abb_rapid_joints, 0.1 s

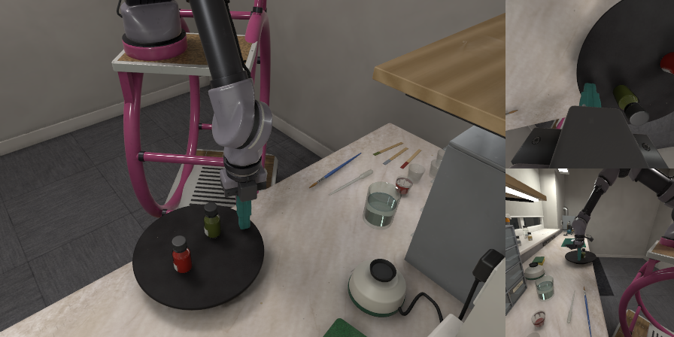R joints -29 55 6 97 -18 33 9, 722 229 59, 0 0 -100, 40 -92 0, 0. Camera 1278 316 656, -77 -10 -63, -12 99 0
MoveAbsJ [-28.7,55.4,5.7,96.9,-18.1,32.8,8.7], vmax, fine, tool0;
g_MoveTo 0.0;

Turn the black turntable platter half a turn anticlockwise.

MoveAbsJ [-28.4,56.7,5.8,95.0,-18.3,33.4,8.1], vmax, fine, tool0;
g_MoveTo 0.5;
